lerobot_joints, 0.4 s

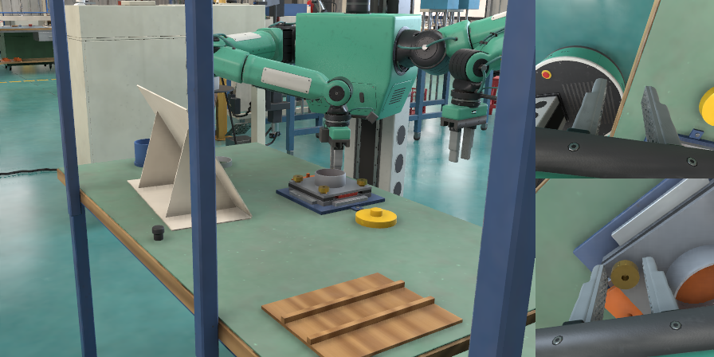R joints 89 0 -103 112 -96 78 -18, 351 114 833, 0 0 -100, 76 65 0, 35. L joints 16 111 -28 136 98 -68 -71, 341 438 919, -1 -2 -100, 96 -29 0, 35. Torso joints 570. Base. Camera 1730 880 1262, -78 -56 -28, -58 81 1
{"right_j1.pos": 89.3, "right_j2.pos": 0.0, "right_j3.pos": -103.0, "right_j4.pos": 112.1, "right_j5.pos": -96.0, "right_j6.pos": 78.0, "right_j7.pos": -17.9, "right_grip.pos": 32, "left_j1.pos": 16.1, "left_j2.pos": 110.7, "left_j3.pos": -27.9, "left_j4.pos": 135.6, "left_j5.pos": 97.8, "left_j6.pos": -68.2, "left_j7.pos": -70.8, "left_grip.pos": 32, "t1.pos": 569.8, "forward.pos": 0.0, "left.pos": 0.0, "turn_left.pos": 0.0}

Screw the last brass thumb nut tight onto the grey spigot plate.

{"right_j1.pos": 91.0, "right_j2.pos": -0.5, "right_j3.pos": -104.3, "right_j4.pos": 112.1, "right_j5.pos": -95.1, "right_j6.pos": 76.4, "right_j7.pos": -72.3, "right_grip.pos": 32, "left_j1.pos": 16.1, "left_j2.pos": 110.7, "left_j3.pos": -27.9, "left_j4.pos": 135.6, "left_j5.pos": 97.8, "left_j6.pos": -68.2, "left_j7.pos": -70.8, "left_grip.pos": 32, "t1.pos": 569.8, "forward.pos": 0.0, "left.pos": 0.0, "turn_left.pos": 0.0}
